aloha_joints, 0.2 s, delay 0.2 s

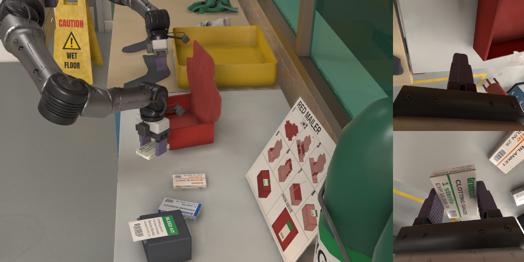R joints 64 67 -90 115 70 -73 7, 415 -345 896, 0 0 -100, 70 -72 0, 54. L joints 65 44 -83 115 72 -70 72, 457 126 949, 7 -30 -95, 3 -95 30, 0. Torso joints 396. Camera 413 -1868 1827, 8 86 -50, 100 -8 1
[1.141, 0.769, -1.449, 2.002, 1.255, -1.230, 1.253, 0.00, 1.116, 1.163, -1.574, 2.001, 1.218, -1.272, 0.123, 0.57, 0.396]

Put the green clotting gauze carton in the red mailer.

[1.139, 0.770, -1.449, 2.002, 1.255, -1.228, 1.253, 0.00, 1.172, 0.943, -1.539, 1.998, 1.234, -1.405, 0.557, 0.55, 0.397]
